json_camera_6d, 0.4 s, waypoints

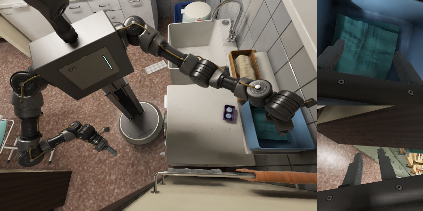R -267 290 897, 70 66 26, 36 -1 -93, 28. L 507 70 622, 55 34 76, -2 92 -39, 90. Base. Camera 1042, -12 -39 -91
{"right": {"position": [-0.267, 0.290, 0.897], "rotation": [0.614, -0.751, 0.243, 0.356, -0.011, -0.934], "gripper": 0.028}, "left": {"position": [0.507, 0.070, 0.622], "rotation": [0.836, -0.201, -0.511, -0.020, 0.919, -0.394], "gripper": 0.090}, "base": [0.000, 0.000, 0.000]}

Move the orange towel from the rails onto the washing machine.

{"right": {"position": [-0.268, 0.290, 0.897], "rotation": [0.614, -0.751, 0.243, 0.356, -0.011, -0.934], "gripper": 0.028}, "left": {"position": [0.492, 0.059, 0.593], "rotation": [0.783, -0.209, -0.585, -0.054, 0.915, -0.399], "gripper": 0.084}, "base": [0.000, 0.000, 0.000]}
